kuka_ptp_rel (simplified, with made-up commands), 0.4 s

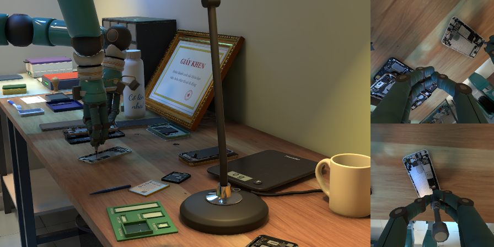R joints 143 44 -129 101 119 -47 148, 501 -90 57, 1 0 -100, 10 -100 0, 4, tips 0 -10 145, 12 9 146, -12 13 145. L joints 107 35 -74 60 -77 92 -91, 562 49 56, -29 -12 -95, -70 -65 29, 0, tips 0 6 145, 12 -4 146, -12 -3 146. Torso joints 382. Base. Camera 172 -1256 391, 43 87 -25, 90 -45 -2

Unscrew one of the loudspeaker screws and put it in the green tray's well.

R: PTP_REL {A1 -0.41, A2 -0.24, A3 -0.10, A4 -0.14, A5 -0.30, A6 0.35, A7 0.17}
R: GRIP(0.0)
